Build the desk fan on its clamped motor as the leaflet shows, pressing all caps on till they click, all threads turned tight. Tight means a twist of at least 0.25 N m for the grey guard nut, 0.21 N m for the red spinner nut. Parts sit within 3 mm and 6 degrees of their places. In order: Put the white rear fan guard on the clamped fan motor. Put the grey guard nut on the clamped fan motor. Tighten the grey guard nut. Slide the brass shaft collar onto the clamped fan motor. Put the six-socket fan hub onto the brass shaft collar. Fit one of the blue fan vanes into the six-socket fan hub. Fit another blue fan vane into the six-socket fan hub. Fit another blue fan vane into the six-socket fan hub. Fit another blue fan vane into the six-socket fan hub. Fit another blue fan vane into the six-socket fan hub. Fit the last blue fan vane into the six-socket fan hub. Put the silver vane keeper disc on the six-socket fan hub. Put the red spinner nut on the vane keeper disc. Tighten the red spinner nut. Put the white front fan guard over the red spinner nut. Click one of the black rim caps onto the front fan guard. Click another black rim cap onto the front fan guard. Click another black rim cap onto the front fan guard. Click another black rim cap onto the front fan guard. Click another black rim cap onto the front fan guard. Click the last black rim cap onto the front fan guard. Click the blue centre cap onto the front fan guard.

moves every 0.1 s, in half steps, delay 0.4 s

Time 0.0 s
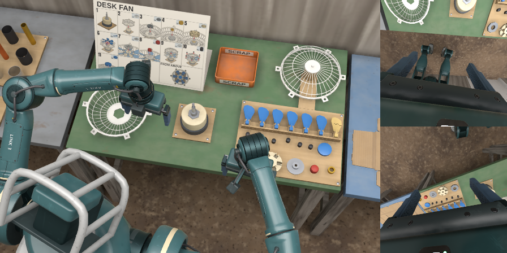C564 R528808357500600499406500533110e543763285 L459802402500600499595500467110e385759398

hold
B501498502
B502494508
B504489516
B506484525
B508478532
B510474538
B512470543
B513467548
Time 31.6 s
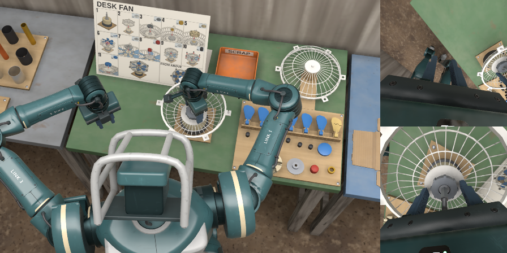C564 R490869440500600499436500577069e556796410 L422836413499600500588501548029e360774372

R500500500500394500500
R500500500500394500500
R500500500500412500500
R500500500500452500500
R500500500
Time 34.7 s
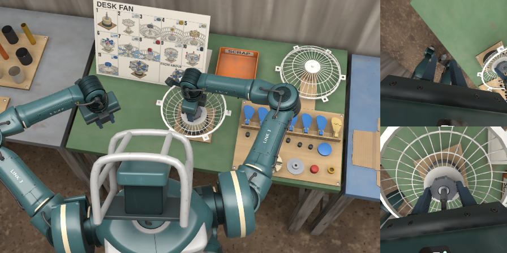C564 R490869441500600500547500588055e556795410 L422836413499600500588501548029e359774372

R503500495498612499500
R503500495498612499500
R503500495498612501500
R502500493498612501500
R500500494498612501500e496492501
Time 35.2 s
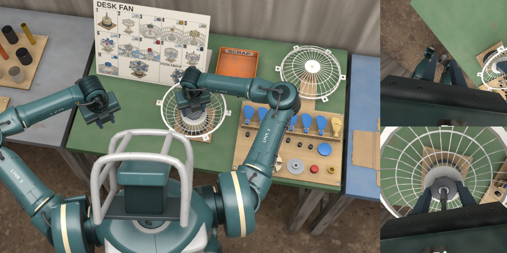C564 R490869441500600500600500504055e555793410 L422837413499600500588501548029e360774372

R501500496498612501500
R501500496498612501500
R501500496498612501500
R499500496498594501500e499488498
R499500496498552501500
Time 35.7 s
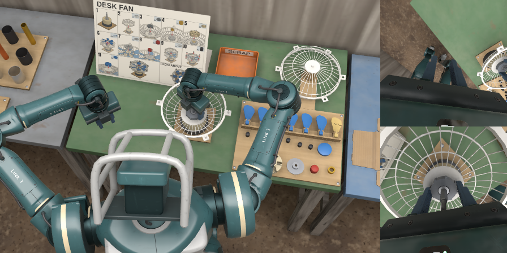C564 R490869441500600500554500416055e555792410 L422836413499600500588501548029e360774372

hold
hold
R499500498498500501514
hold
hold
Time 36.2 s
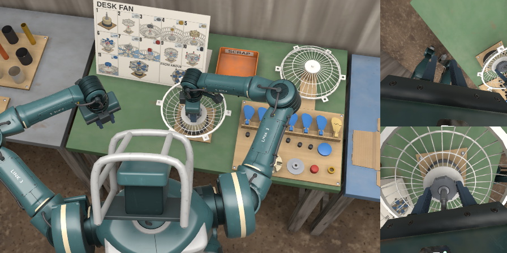C564 R490870440500600500492500400055e554790410 L422836413499600500588501548029e360774372

hold
R500500500500496500500
R500500500500464500500
R500500500500424500500
R500500500500400500500
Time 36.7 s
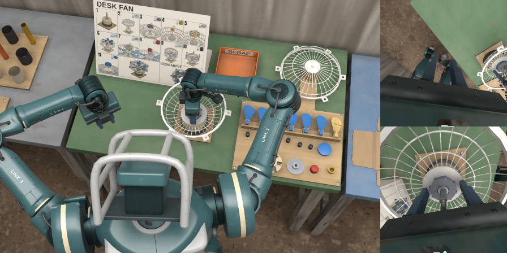C564 R490870440500600499492499400069e554790410 L422836413499600500588501548029e360774372

R500500500502394499500
R500500500502394499500
R500500500500396500500e500502500
R500500500500396500500
R500500500500394500500
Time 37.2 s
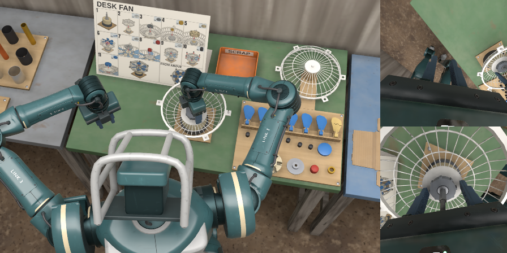C564 R490869440500600499556499417069e555792410 L422836413499600500588501548029e360774372

R500500500500394500500
R500500500500394500500
R500500500502394499500e502500499
R500500500500394500500
R500500500500394500500
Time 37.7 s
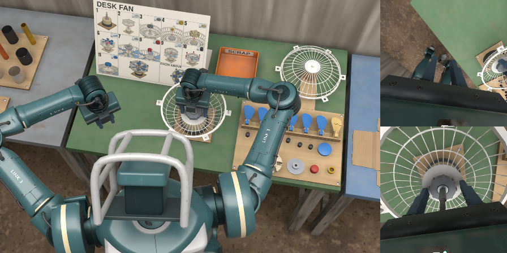C564 R490869440500600499600500500069e555794410 L422836413499600500588501548029e360774372

R500500500500394500500
R500500500500396500500
R500500500500396500500e500500500
R500500500500394500500
R500500500500394500500
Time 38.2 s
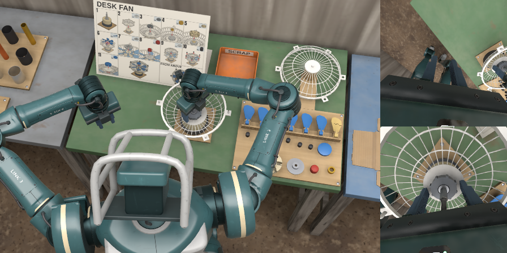C564 R490869440500600500555500583069e556795410 L422836413499600500588501548029e359774372

R500500500500394500500
R500500500501394502500
R500500500500394500500e500500500
R500500500500394500500
R498500501500396500500
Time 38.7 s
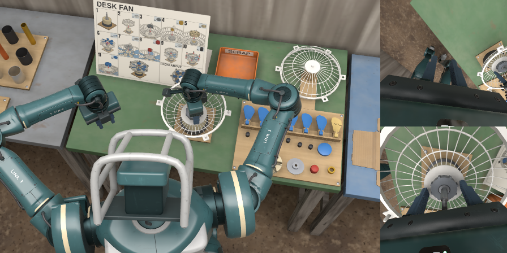C564 R490869440500600500462500592069e556796410 L422836413499600500588501548029e359774372

R500500500500396500500
R500500500502394499500e498498501
R500500500502394499500
R500500500500394500500
R500500500500398500500
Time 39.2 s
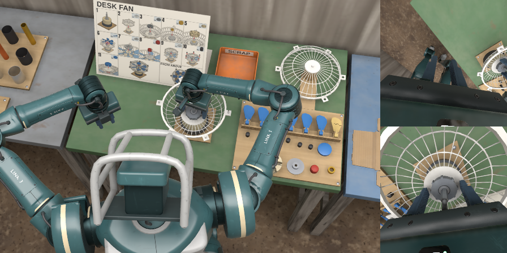C564 R490869440499600500402499520069e556797410 L422836413499600500588501548029e359774372

R500500500500430500500
R500500500500470500500
hold
hold
R500500500500502500460
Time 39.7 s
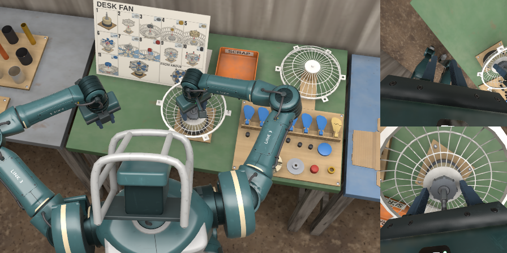C564 R490869440499600500422499437069e557797410 L422836413499600500588501548029e360774372

R500500500500502500460
R500500500500500500460
R500500500500500500460
R500500500500500500490
R500500500500500500490
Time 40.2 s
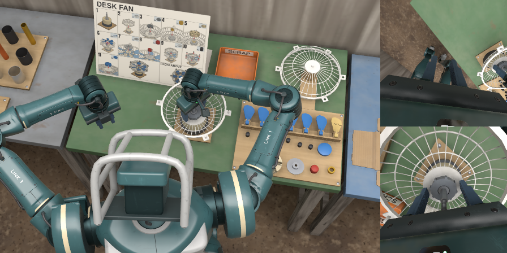C564 R490869440499600500424499435060e557797410 L422836413499600500588501548029e360774372

R500500500500502500490
R499500498500536500500
R499500498500578500500e496492501
R500500500498600501500
R500500500498604501500
R500500500498604501500
R502500499498606501500
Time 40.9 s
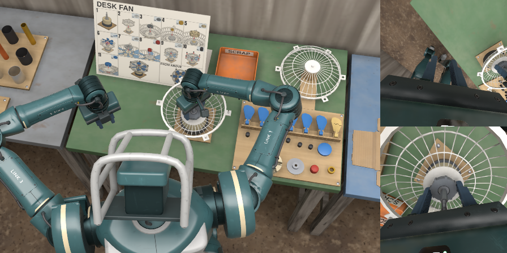C564 R490869440499600500413499450055e557797410 L422836413499600500588501548029e360774372

R502500499496606501500e496494501
R502500499496606501500
R502500499498606501500
R502500499498606501500
R504500499498606501500e498496501
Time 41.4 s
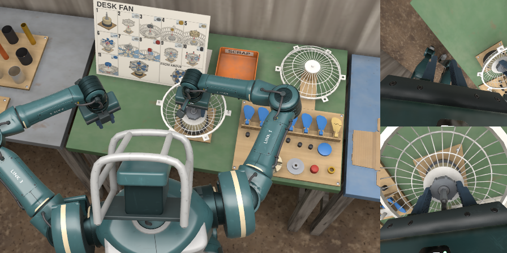C564 R490870440499600500410499543055e556796410 L422836413499600500588501548029e359774372

R504500499498606499500
R503500497496606499500
R503500497496606499500e498494501
R503500497496606501500
R503500497496606501500
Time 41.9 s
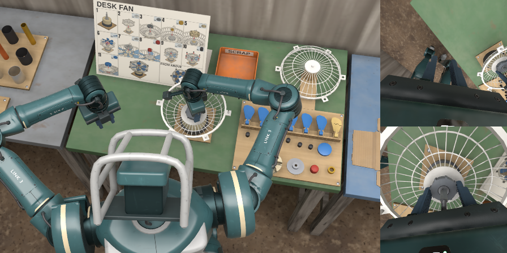C564 R490870440498600500486500599055e556795410 L422836413499600500588500548029e359774372

R503500497494606502500e501492498
R503500495494606502500
R503500495494606502500
R503500495495606504500
R503500495497606503500
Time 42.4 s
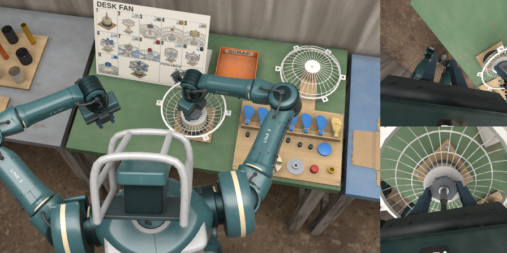C564 R490870441499600501574500567055e555793410 L422836413499600500588501548029e359774372

R501500496497606503500e500494500
R501500496497606503500
R501500496499606502500
R501500496499604502500
R501500496499604502500e501492498
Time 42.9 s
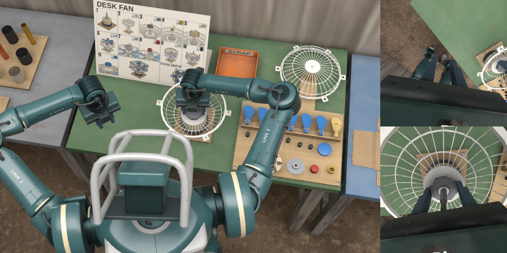C564 R490870441500600501597500476055e555792410 L422836413499600500588501548029e360774372

R499500496499606502500
R499500496499604502500
R499500496499570502500
R499500498498530501500
hold
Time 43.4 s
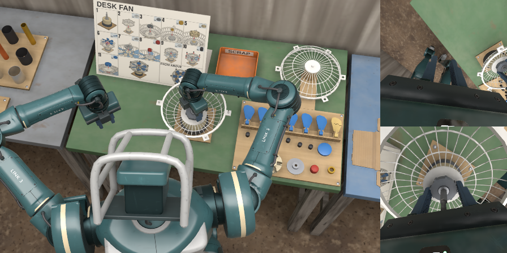C564 R490870440500600500534500406055e554791410 L422836413499600500588501548029e360774372

hold
R499500498500498500514
hold
hold
hold
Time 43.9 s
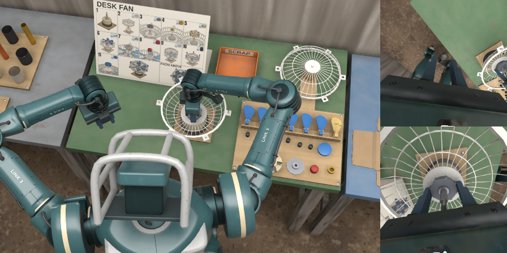C564 R490870440499600500492500400055e554791410 L422836413499600500588501548029e360774372

R500500500498498501500
R500500500500466500500
R500500500500424500500
R500500500500400500500e500500500
R500500500502394499500
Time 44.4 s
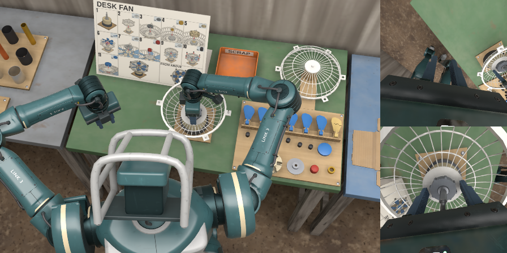C564 R490870440499600500493500400069e554791410 L422836413499600500588501548029e360774372

R500498500502394499500
R502500499502394499500
R500500500502394499500
R500500500502394499500
R500500500499396498500e498500501
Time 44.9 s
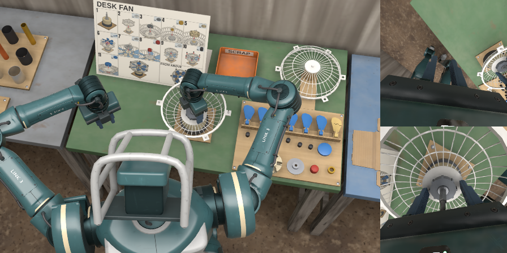C564 R490870440499600500564500423069e555792410 L422836413499600500588501548029e360774372

R500500500499396498500
R500500500502394499500
R500500500502394499500
R500500500500394500500
R500500500500394500500e502500499
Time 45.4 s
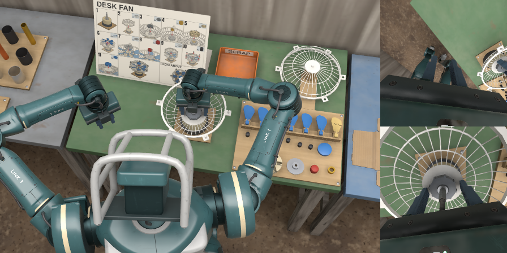C564 R490870440500600500599500510069e555793410 L422836413499600500588501548029e360774372

R500500500502396499500
R500500500502398499500
R500502500500430500500
R501500502500470500500
hold
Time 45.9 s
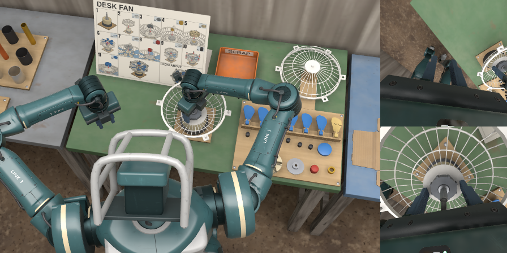C564 R490870440500600500546500589069e556794410 L422836413499600500588501548029e360774372

hold
R500500500500502500460
R500500500500502500460
R500500500500500500460
R500500500500500500460
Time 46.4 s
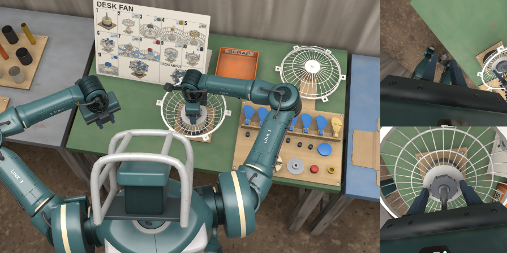C564 R490870440500600501506499600069e556795410 L422836413499600500588501548029e360774372

R499500498500500500490
R499500498500500500490
R499500498500502500490
R499500498498532501500
R499500498498572501500
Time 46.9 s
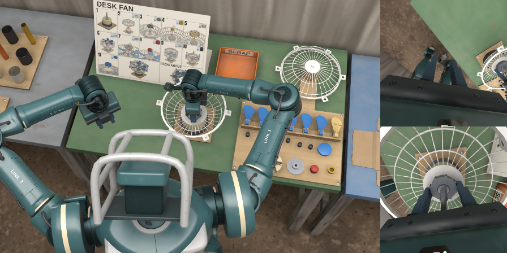C564 R490870440500600501507499600055e556795410 L422836413499600500588501548029e360774372

R499500498499592502500e496494501
R499500498499596502500
R500500500499598502500
R500500500499598502500
R500500500499598502500e498496501
R500500500499598502500
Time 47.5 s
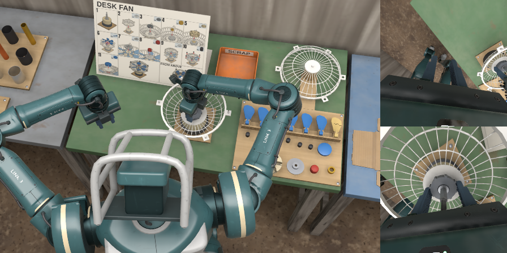C564 R490870440500600501563499578055e556794410 L422836413499600500588501548029e360774372

R500500500499598504500
R501500502499598504500e503492497
R502500501499598504500
R502500501501596502500
R502500501501584502500
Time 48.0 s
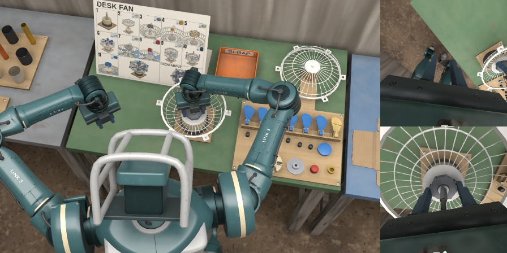C564 R490870440500600501600500498055e555793410 L422836413499600500588501548029e359773372

R502500501501564502500
R504500501501544502500
R504500499501526502500
R504500499500514500500
hold
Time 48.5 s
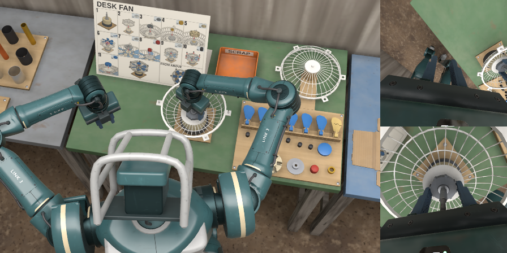C564 R490870440500600501569500428055e555792410 L422836413499600500588501548029e359774372

R504500501500504500500
hold
R500500500500500500500
hold
hold
hold
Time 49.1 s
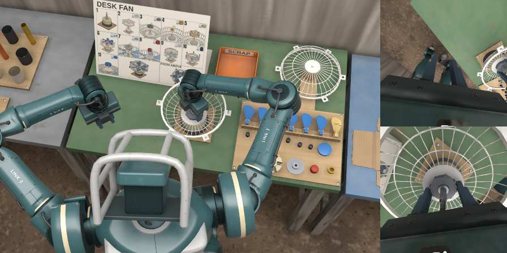C564 R490870440499600500560501420055e555792410 L422836413499600500588501548029e360774372

R502500499500500500514
hold
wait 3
R498484501502502499500
R498460501
R502430499
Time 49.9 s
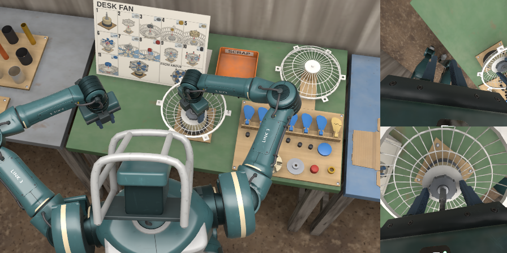C564 R490870440499600500560501420069e555792410 L422836413499600500588501548029e360774372

R508404498
R535408485500494500500
R575436470499484498500
R603466459498478499500
R612488457498476501500
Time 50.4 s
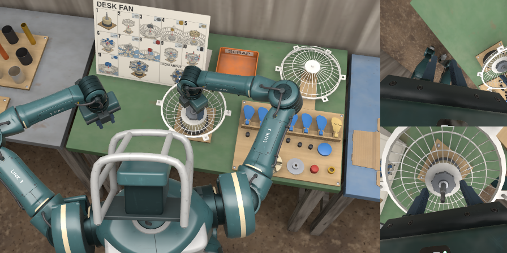C564 R490859440500600501560501420069e557786408 L422836413499600500588501548029e360774372

R614502456500476500500e594520416
R616512454499478498500
R614516454499478498500
R616520454498476499500
R614524454499476498500
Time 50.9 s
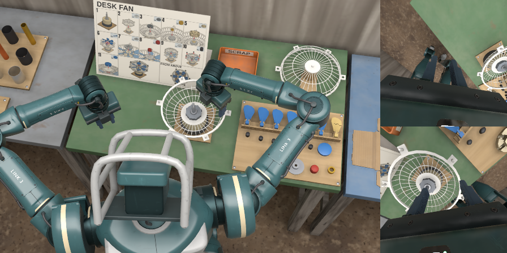C564 R513847431499600501572502431069e580786390 L422836413500600500588500548029e359774372

R612526455499478498500
R612528455499478498500
R614532456499478498500
R612534457499478496500e512554392
R612534457499478496500
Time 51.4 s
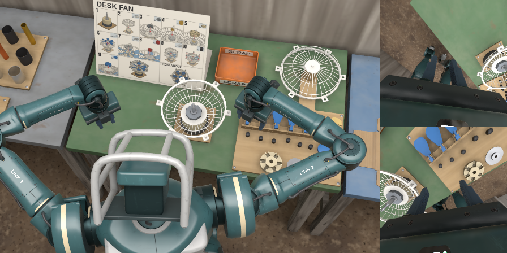C564 R543852419499600501585502448069e598800362 L422836413500600500588500548029e359774372

R610536457499476498500
R610540455499476498500
R608542456499478498500e487528427
R607544458499478498500e486520439
R601548460499478498500e487516456
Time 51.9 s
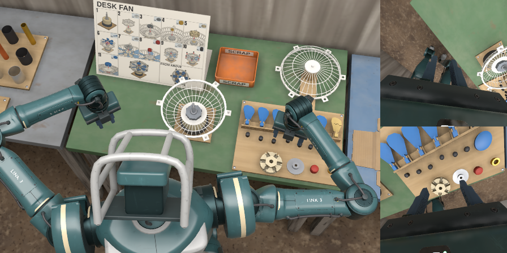C564 R573860407499600501594501466069e600813335 L422836413500600500588500548029e359774372

R591550463499478498500e490508465
R565548473499484498500e493504477
R535542485e496506493
R512528497e499500498
R502512501
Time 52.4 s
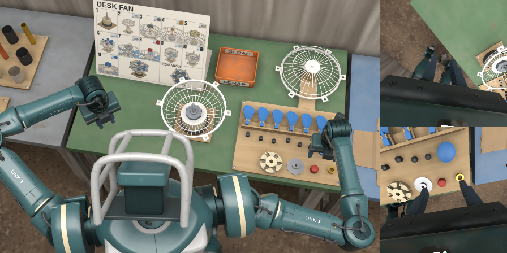C564 R601872396499600501599501486069e597818320 L422836413499600500588501548029e359774372

hold
hold
R500500500500500500468
hold
hold
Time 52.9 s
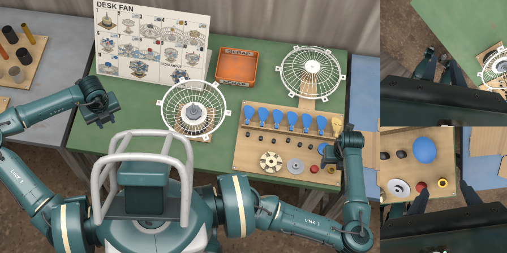C564 R608880393500600501600500491069e597818319 L422836413499600500588501548029e360774372

hold
hold
hold
hold
R498506499500498500500
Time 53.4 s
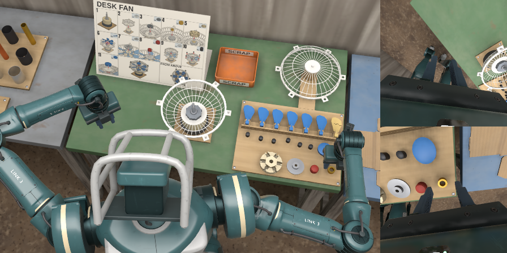C564 R608880393500600501600500491041e597818319 L422836413499600500588501548029e360774372

R496518499
R496526499499498498500
R498528501499498498500
R500526500e499508504
R500524500
R500516500
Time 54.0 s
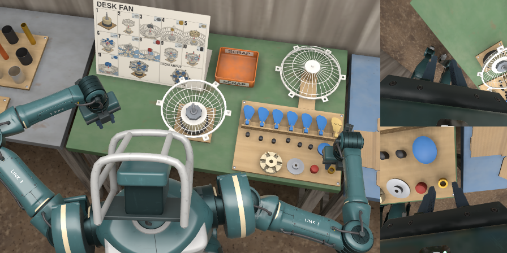C564 R607883393500600500600500492037e597818319 L422836413499600500588501548029e360774372

R500506500
hold
hold
R500500500500500500463
hold
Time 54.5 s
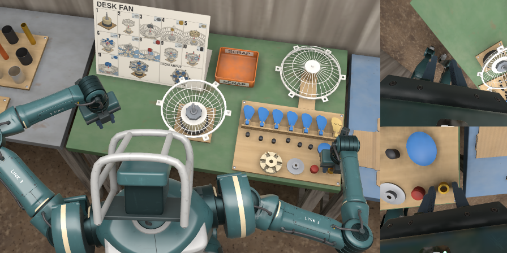C564 R607888393501600500600499493037e597819320 L422836413499600500588501548029e360774372

hold
hold
hold
R496486501500498500500
R492464502
R470444511500490500500
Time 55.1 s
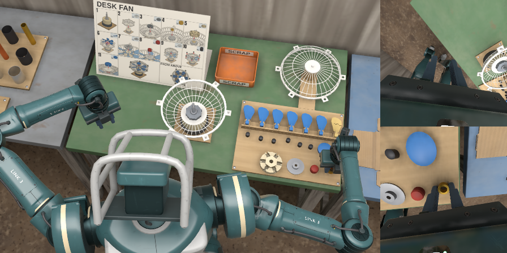C564 R607888393501600500600499493023e597819320 L422836413499600500588501548029e360774372

R440434524498478501500e506492513
R416434535498470501500e509494531
R404440541501468502500e512488547
R396448543501468502500e514480556
R394456544498468501500e514478571
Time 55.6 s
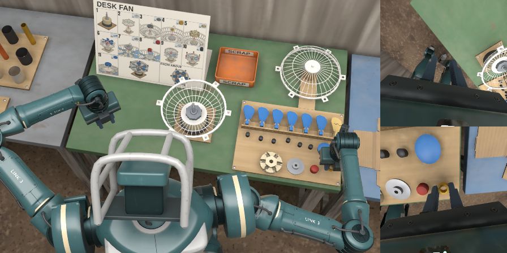C564 R602880394501600501600499499023e597817320 L422836413499600500588501548029e360774372

R392460544499468502500
R392464544501468502500
R390466545501468502500
R390468545501468502500
R390470545501468502500
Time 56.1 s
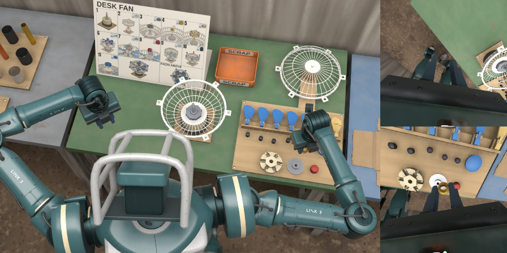C564 R576865405501600500596499528023e601812337 L422836413499600500588501548029e360774372

R390472545501468502500
R390474545500468500500e455440611
R388476545500468500500e441442611
R388476545501470502500e430450604
R388478545501468502500
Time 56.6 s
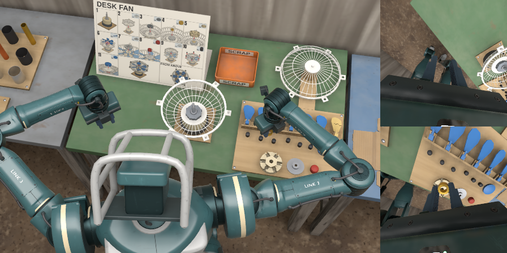C564 R546856417501600500583499556023e597799366 L422836413499600500588501548029e360774372

R389480547501468502500
R388484545501468502500
R392488544501470502500
R402492541500472500500
R426502532502480499500e431494541
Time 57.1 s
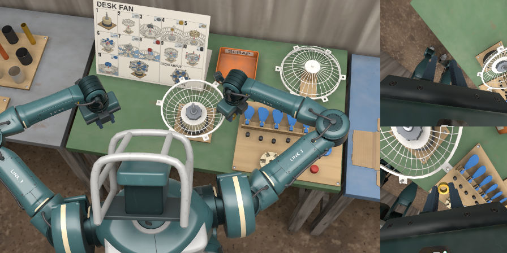C564 R517850429501600500563499578023e577786393 L422836413499600500588501548029e360774372

R456514519502490501500e459498523
R482516509
hold
R500502500500500500500
hold
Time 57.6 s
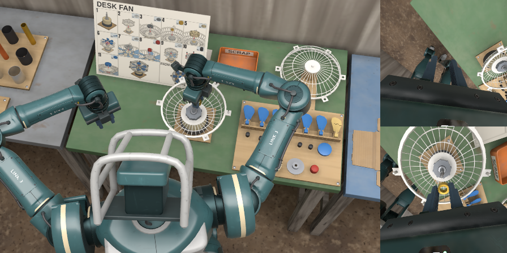C564 R491848439501600500543500590023e557784407 L422836413499600500588501548029e360774372

hold
R501502502
R499508502
R498514501
R500514500
R500516500
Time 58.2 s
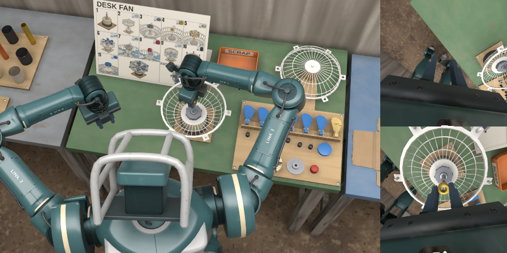C564 R490850440500600500542500591023e557784408 L422836413499600500588501548029e359774372

R500520500
R500524500
R500526500498500501500
R500524500
R502524499
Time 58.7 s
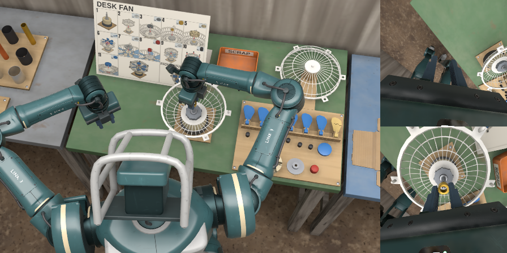C564 R490854440500600500542500591023e556786408 L422836413499600500588501548029e359774372

R502524499
R500524500
R500524500
R500524500
R500518500
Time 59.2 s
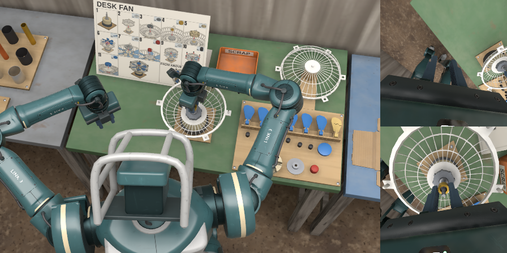C564 R490861440500600499542500591023e556789409 L422836413499600500588501548029e359774372

hold
hold
R499500498500500500540
R499500498500500500540
R500500500500500500540
